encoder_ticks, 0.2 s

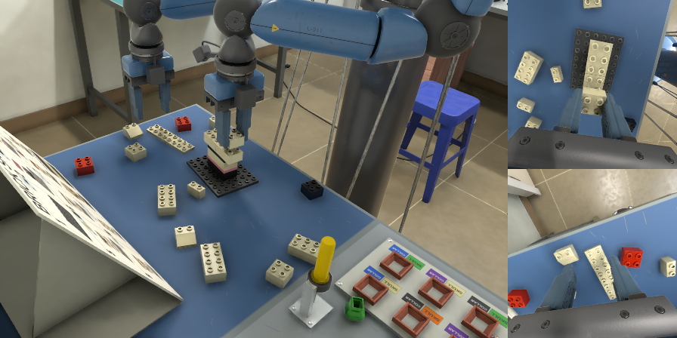R joints 16 -13 99 0 -86 -97, 339 -290 61, 0 0 -100, -99 17 0, 52. L joints -47 0 95 0 -95 127, 321 -43 108, 0 1 -100, -99 17 0, 31. Torso joints 820. Base. Camera 785 457 539, -58 -55 -59, -72 69 7
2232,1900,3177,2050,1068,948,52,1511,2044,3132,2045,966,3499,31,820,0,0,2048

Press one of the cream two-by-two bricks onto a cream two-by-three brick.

2233,1900,3176,2051,1068,948,52,1512,2045,3130,2046,966,3498,0,820,0,0,2048
